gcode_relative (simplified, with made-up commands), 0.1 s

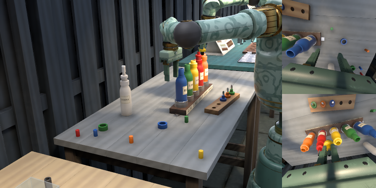R 449 60 279, 17 7 -98, -36 93 0, 13. L 377 369 203, 1 -1 -100, -17 98 -1, 58. Base. Camera -559 1363 593, 71 -62 -32, -67 -74 -5

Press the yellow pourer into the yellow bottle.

T1 G91 G1 X3.9 Y8.9 Z0.0 A-0.2 B-0.1 C-0.3 S0.4
T2 G91 G1 X-4.4 Y13.0 Z-19.8 A-0.3 B0.1 C1.2 S57.9
